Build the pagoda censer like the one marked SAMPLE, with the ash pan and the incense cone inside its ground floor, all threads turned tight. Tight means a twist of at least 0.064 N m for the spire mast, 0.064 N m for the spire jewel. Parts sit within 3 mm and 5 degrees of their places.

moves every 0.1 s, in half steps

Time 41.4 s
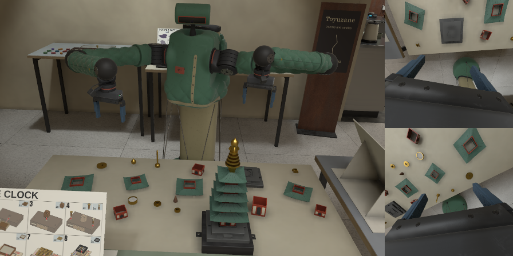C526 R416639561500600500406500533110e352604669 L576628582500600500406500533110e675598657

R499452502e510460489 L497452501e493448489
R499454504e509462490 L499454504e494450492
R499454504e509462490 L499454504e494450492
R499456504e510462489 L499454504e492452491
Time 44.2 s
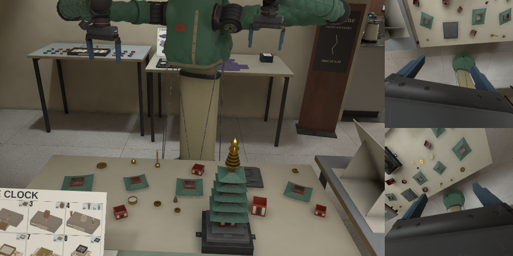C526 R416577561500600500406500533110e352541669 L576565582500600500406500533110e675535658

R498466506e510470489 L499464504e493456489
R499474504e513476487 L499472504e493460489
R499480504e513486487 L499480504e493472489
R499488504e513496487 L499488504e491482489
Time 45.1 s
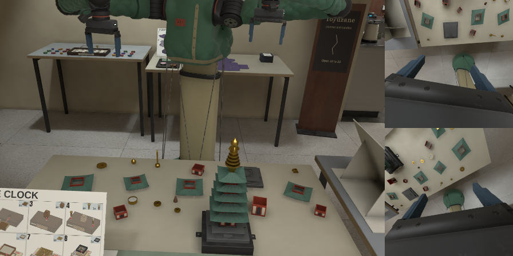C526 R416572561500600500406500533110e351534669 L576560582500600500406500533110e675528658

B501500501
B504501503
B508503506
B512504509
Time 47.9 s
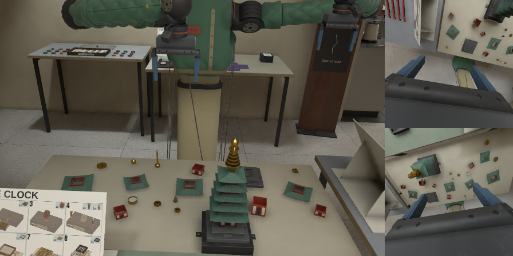C526 R488572485500600500400500503110e393534569 L634560553500600500400500503110e706528655

hold
hold
R491522508
R480548517500498500500
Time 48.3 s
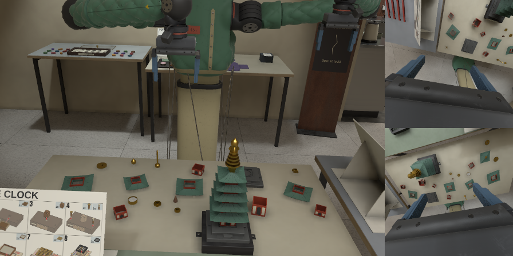C526 R488572485500600500400500503110e393535569 L634560553500600500400500503110e706528655

R466578527500494500500
R457602534500490500460e465556516
R454614538500488500460e464558520
R455616536498488499460e466556520
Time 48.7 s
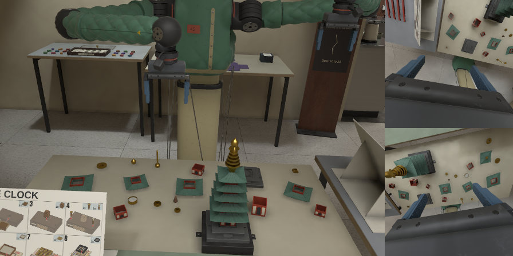C526 R480595491499600500400499497102e383546574 L634560553500600500400500503110e706527655

R457620536501486498460
R457614534501486498477
R457618536500486500500e476558522
R454620538500486500500e478554522
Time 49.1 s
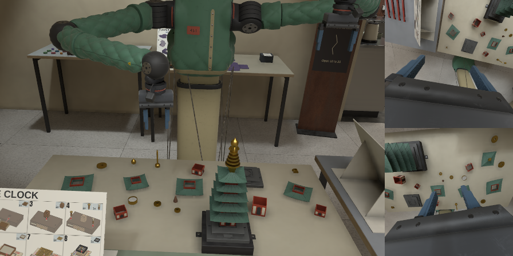C526 R470622499500600500401500486057e373558581 L634560553500600500400500503110e706528655

R455616536500486500500e480554523
R456618538500486500500e482556524
R457614536498486499500e484554524
R455616536500486500500e486554525
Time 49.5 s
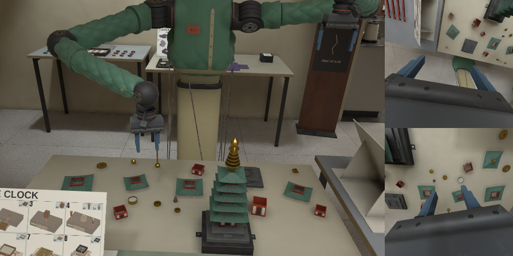C526 R461649506500600500403500475057e366569588 L634560553500600500400500503110e706528655

R457614534500486500500e491550520
R457616534500486500500e493550521
R457616534500486500500e496550520
R454620538500486500500e494552523
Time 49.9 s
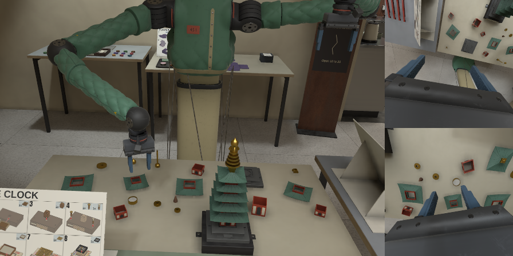C526 R451676514499600501406500465057e363579594 L634560553500600500400500503110e706528655

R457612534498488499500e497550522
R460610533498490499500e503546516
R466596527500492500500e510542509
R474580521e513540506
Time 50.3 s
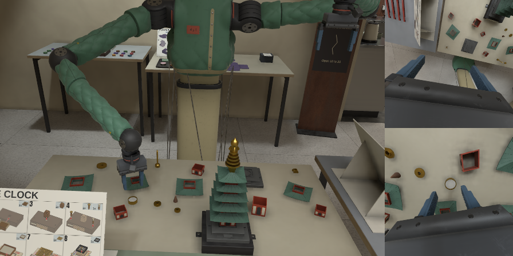C526 R443700520500600500410500457057e361589599 L634560553500600500400500503110e706528655

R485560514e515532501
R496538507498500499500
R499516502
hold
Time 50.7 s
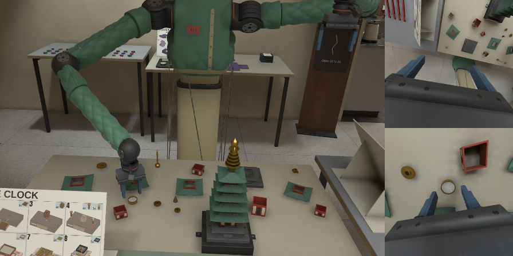C526 R441710522500600500410500457057e363593600 L634560553500600500400500503110e706528655

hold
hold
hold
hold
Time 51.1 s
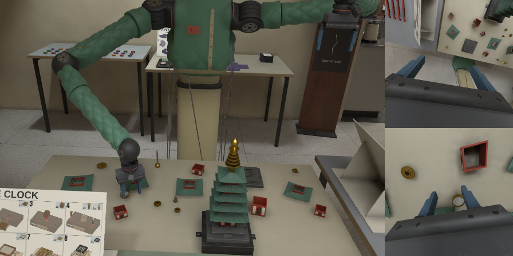C526 R441710522500600500410500457057e362593600 L634560553500600500400500503110e706528655

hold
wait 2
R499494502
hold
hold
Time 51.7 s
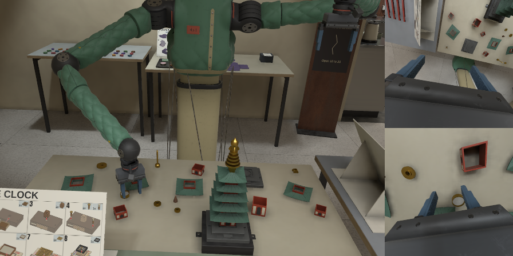C526 R441710522500600500410500457057e362593600 L634560553500600500400500503110e706528655

hold
R484494518500514500500
R469490532500532500500
R459488541501542498500
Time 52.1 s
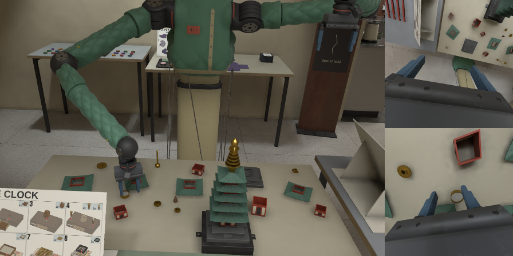C526 R438709525500600500405500468057e359593604 L634560552500600500400500503110e706528655

R460492544501544498500
R468504534500536500500e485502520
R484512516500520500500
R492508506500510500500
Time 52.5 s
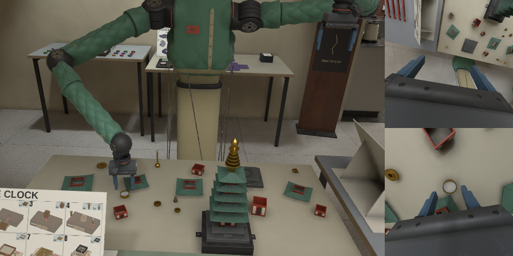C526 R432709532500600500400500493057e354592610 L634560553500600500400500503110e706528655

hold
R499498502
hold
hold
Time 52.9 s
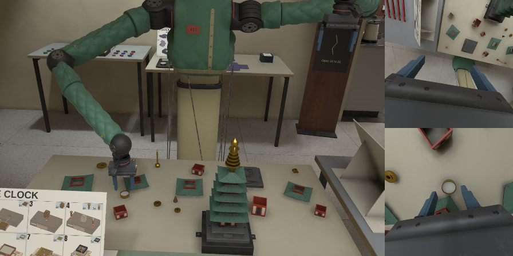C526 R432710532500600500400500495057e353593610 L634560552500600500400500503110e706528655

hold
hold
hold
R499514502
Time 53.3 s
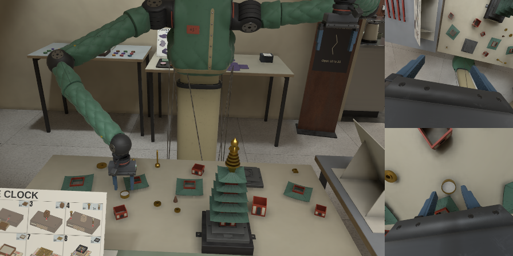C526 R431710532500600500400500495057e353593610 L634560553500600500400500503110e706528655

R499528502
R499532504
R497524501
R497514501
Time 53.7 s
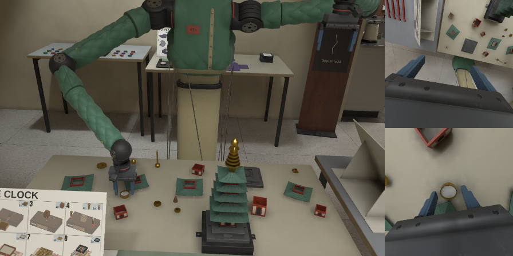C526 R431717532500600500400500495057e355596610 L634560553500600500400500503110e706528655

R499506502500500500478
hold
hold
hold
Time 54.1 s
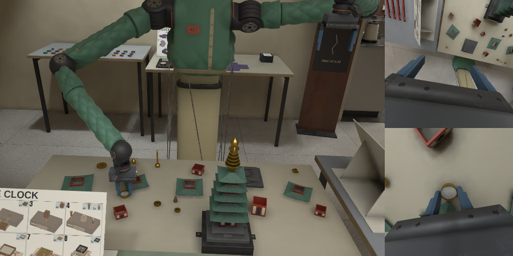C526 R431718532500600500400500495039e356597610 L634560553500600500400500503110e706528655

R499494502
R499476502
R505458504500498500500
R530456510500496500500e505486485
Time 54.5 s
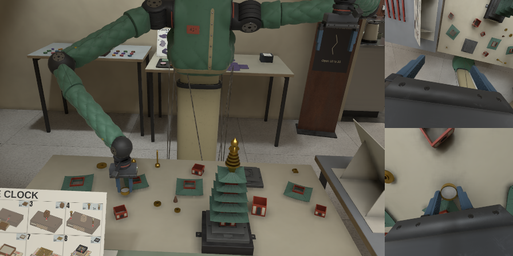C526 R433712532500600500400500494039e355595610 L634560553500600500400500503110e706528655

R558462517500494500500e517492474
R591472525500488500500e532508466
R612482532500482500500e548518457
R623484536500478500500e559522450
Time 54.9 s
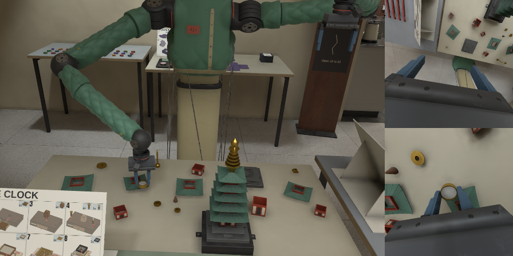C526 R454707538500600500401500483039e360595604 L634560553500600500400500503110e706528655

R625486535500478500500e564522447
R624488534500478500500e570526447
R624488534501476498500e574526448
R623490536501476498500e580526448
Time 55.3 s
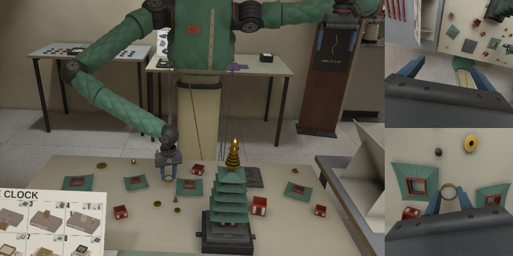C526 R482705545500600500406500466039e373599594 L634560553500600500400500503110e706528655

R625492537500478500500e586526448
R623492536500478500500e592526450
R621492535500478500500e596522451
R621490535500478500500e599522454
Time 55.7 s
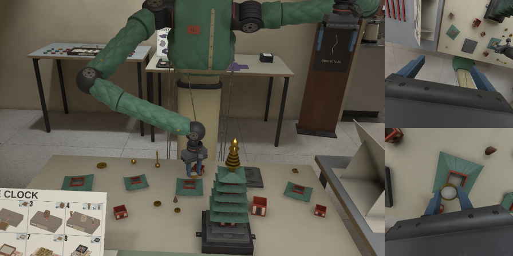C526 R510704553500600500413500450039e392604583 L634560553500600500400500503110e706528655

R625490535501478498500e607522457
R621492535501478498500e609520464
R623492536498476499500e614520468
R621494535498478499500e617518471
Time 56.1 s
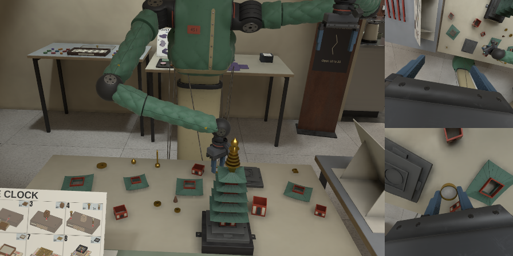C526 R534703559500600500422500438039e415608575 L634560553500600500400500503110e706527655

R625492537501478498500e622516475
R618492532500480500500e619514482
R612496532498484499500e614516491
R588502527499490497500e593518499
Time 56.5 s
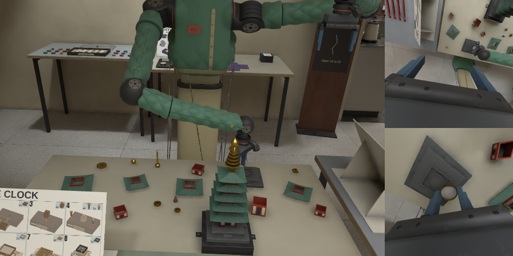C526 R563702567500600500433500426039e440611571 L634560553500600500400500503110e705527655

R561508518e568516503
R529516509
R507522504500500500500
R497516501
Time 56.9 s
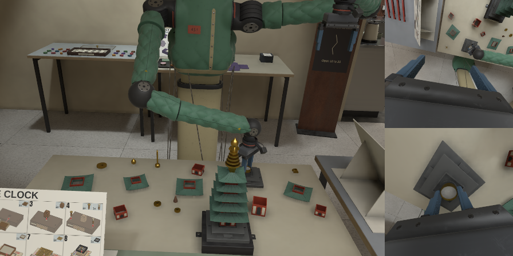C526 R570707569500600501434500425039e448614572 L634560553500600500400500503110e705527654

hold
R497496501
hold
hold
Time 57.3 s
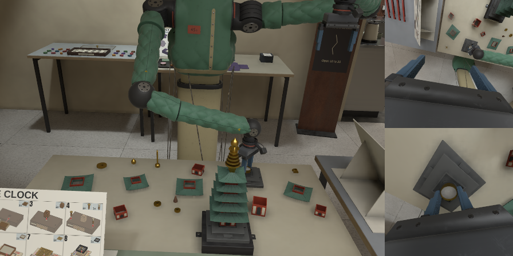C526 R569707569500600500433500425039e448615572 L634560553500600500400500503110e705527655

hold
hold
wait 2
R499502504
R501506504498500499500
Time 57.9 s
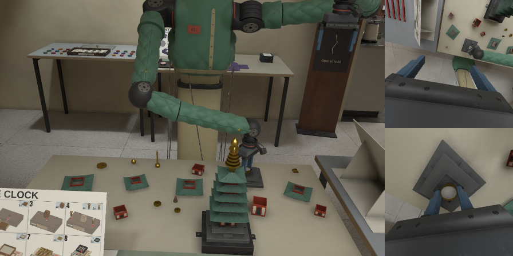C526 R569708569500600500433500425039e448615572 L634560553500600500400500503110e705527654

R501508504
R499508502
R497508501
R497504501
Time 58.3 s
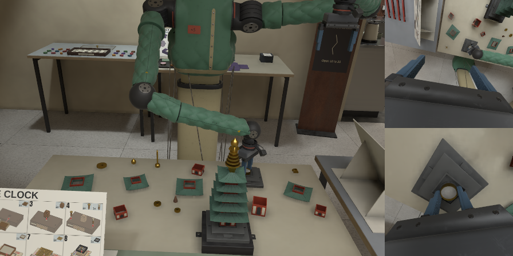C526 R570710569500600500433500425039e449616573 L634560553500600500400500503110e705527654

R497496501
hold
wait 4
R499496502500500500512 L495500503
L489518496500502500500
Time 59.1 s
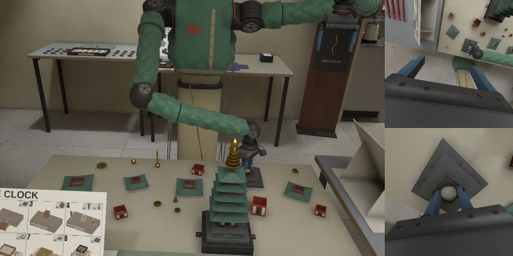C526 R570710569500600500433500425044e449616573 L634561552500600500400500503110e705527654

L478542489500506500500
R497498501 L463572479500516500500
L452596472500528500464e483488448
L447608468500538500500
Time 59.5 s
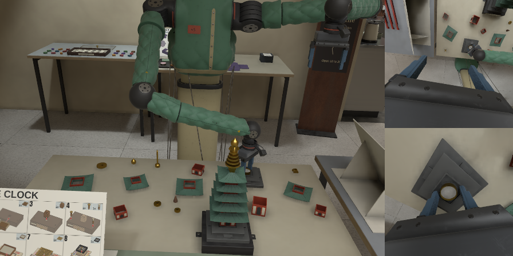C526 R570710569500600500433500425051e449616573 L626579547500600501402500519091e703526648

R499494502 L445610467498546499500
R499474504 L447608468497548501500e474496431
R496454501 L449610469497548501500e470498425
R478454491500504500500 L449608471498546499500e464504417
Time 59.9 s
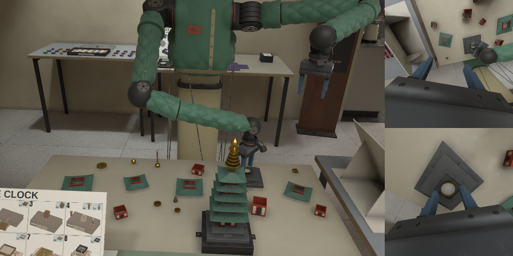C526 R569704569500600500433500426051e448614572 L615604539500600500415500552074e698525633

R456466481500508500500 L447608470500546500500e460510411
R426476463500518500500 L445612467499548502500e456514410
R403486449500528500484 L446610466497548501500e453522411
R390494443500532500500 L448610466498548499500e448526409
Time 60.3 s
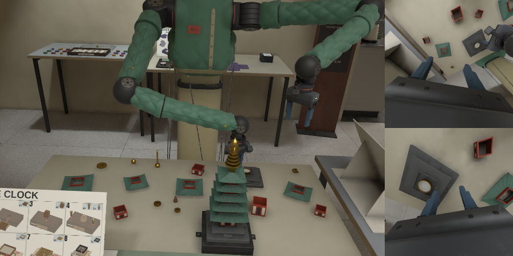C526 R551700559500600500422500438038e433610571 L603630531500600501440500580074e689527615

R388500442500532500500 L449608469498548499500e443534410
R390500443500532500500 L449608469497548501500e442542414
R392500444500532500500 L450608467499548502500e437548414
R388504442500534500500 L450610467499548502500e431554414
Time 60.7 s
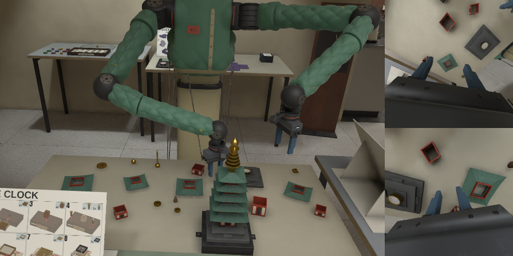C526 R527700546500600500409500459035e412608576 L592655524500600501472499596074e677535597

R388504442500534500500 L450610467498546499500e429556420
R388504442500532500500 L450610467498546499500e424564423
R392504444500530500500e471498512 L449608469497546501500e422568428
R392506444499530502500e451492522 L451608469497544501500e419572433
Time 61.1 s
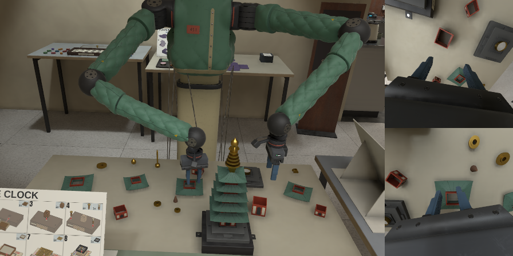C526 R503702533500600500402500483035e396605582 L581680516500600501507499600074e663547582

R398506450500528500500e455496523 L454606468498538499500e420580442
R420510461500518500500e472502516 L460592474498524499500e440594464
R446514472500508500500e491504508 L470574482497512501500e456588479
R473522487e505512504 L488554492e466562487
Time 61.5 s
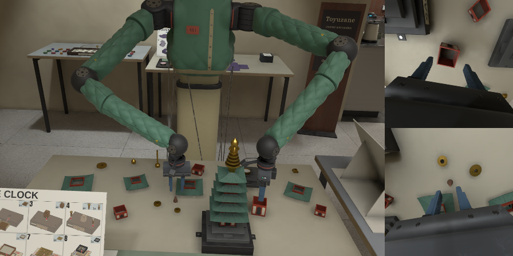C526 R488705525500600501400500494035e387604586 L574698511500600501523499597074e651563574

R490524497e515514501 L495534496e472540489
R501516504 L502514501e482526492
hold
L499496502
R497496501 L497496501
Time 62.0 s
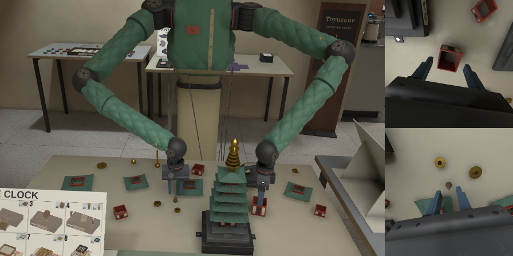C526 R487709524500600501400500494035e387606587 L573703511500600500523500597074e649567574

hold
hold
hold
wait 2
L499494504
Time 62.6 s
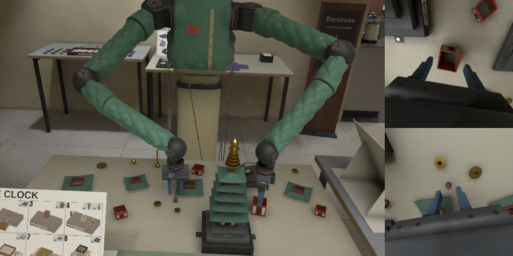C526 R487709524500600501400500494035e387606587 L573703510500600500523500597074e649567574

R499498504 L499492504
L499494504
hold
hold
R499516502 L499514502501502498500
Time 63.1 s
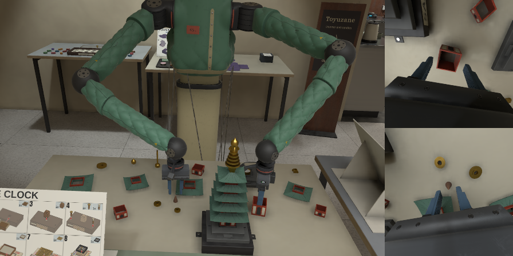C526 R487709525500600501400500494035e387606587 L573702511500600500523500597074e650567574

R499534502498500499500 L500532500
R499538504 L499534502
R499530502 L499528502
R501518503 L499516502
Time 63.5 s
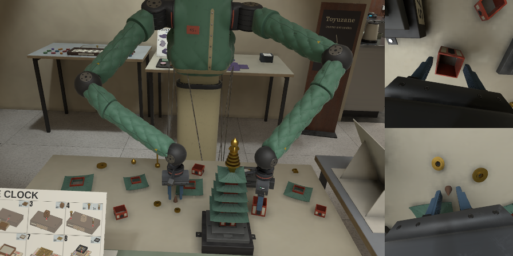C526 R487717525500600500400500494035e389610588 L574710510500600500524500597074e647571573

R499506502500500500477 L499506504498500499470
hold
hold
R499498502
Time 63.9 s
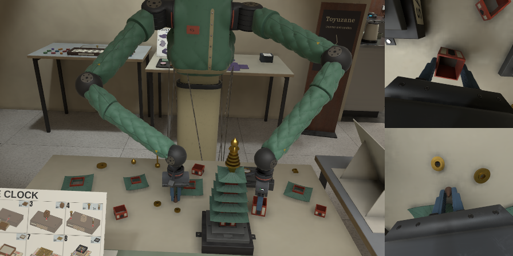C526 R487718525500600500400500494015e390610588 L574711511500600500524500597055e647572573

R499494502
R499476502
R503458503e501482490
R523452514500494500500e509482484
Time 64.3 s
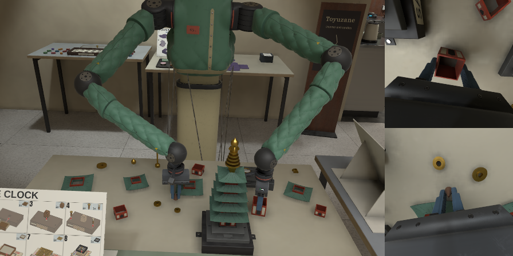C526 R487713525500600500400500494015e389608587 L574711511500600500524500597055e647572573

R547458530500488500500e523492480
R576466544500480500500e542502476
R598472553500472500500e558506471
R607478560500468500500e569510468
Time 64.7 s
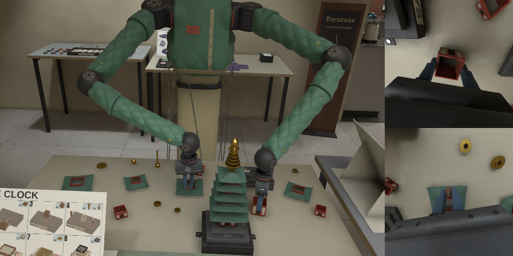C526 R503706533500600500402500479015e395607583 L574711511500600500524500597055e647572573

R608480563500468500500e575512470
R609482561500468500500e581512470
R607484560500468500500e585512471
R609486561501466498500e589512472
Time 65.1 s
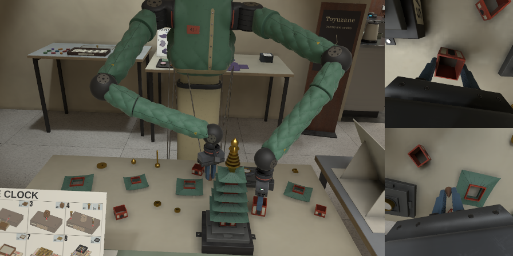C526 R527703546500600500410500456015e411608576 L574711511500600500524500597055e647572573

R609484561501468498500e592510475
R608484563500468500500e597510479
R608486563500468500500e600510482
R605488559500470500500e599510486
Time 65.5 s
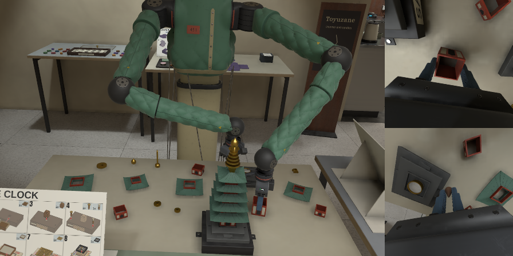C526 R552700560500600500424500435015e431610572 L574711511500600500524500597055e647572573

R596490554500474500500e595510491
R574498543501484498500e577512498
R548508528501494498500
R522516516
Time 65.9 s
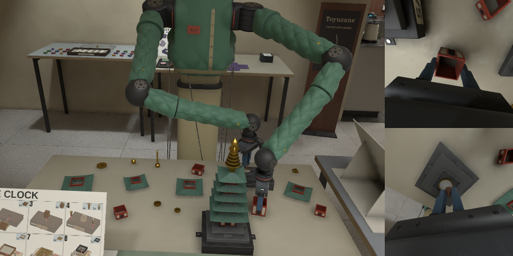C526 R569701569500600500433500426015e447612571 L574711511500600500524500597055e646572573

R506520506
R497514501
hold
hold
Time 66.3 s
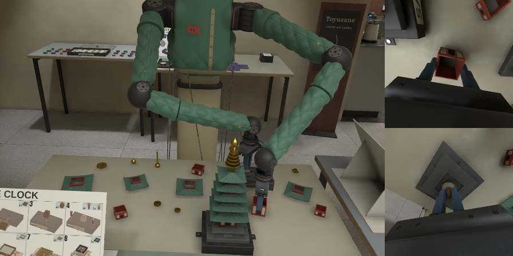C526 R570704569500600500433500426015e448614572 L574711511500600500524500597055e647572573

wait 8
R497500503
R497504503500498500500
R497508503
R499508502
